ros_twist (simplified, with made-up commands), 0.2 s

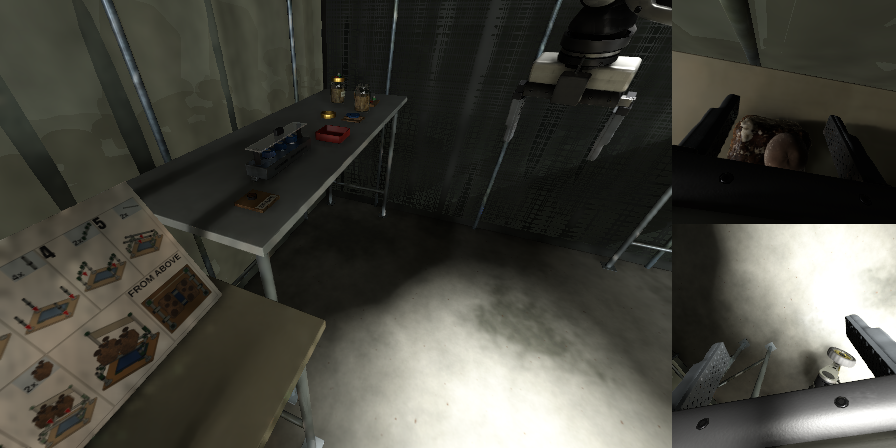R 480 -463 352, 11 -16 -98, -82 -57 0, 110. L 410 754 176, 27 33 -91, 77 -63 0, 80. Base. Camera 125 -20 518, 78 -18 -60, -23 -97 0

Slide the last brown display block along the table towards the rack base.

right_twist: {linear: {x: 0.000, y: 0.000, z: 0.000}, angular: {x: 0.00, y: 0.00, z: 0.00}}
right_gripper: {position: 0.109}
left_twist: {linear: {x: -0.001, y: 0.003, z: 0.000}, angular: {x: 0.00, y: 0.00, z: 0.00}}
left_gripper: {position: 0.080}
cmd_vel: {linear: {x: 0.000, y: 0.000}, angular: {z: 0.00}}
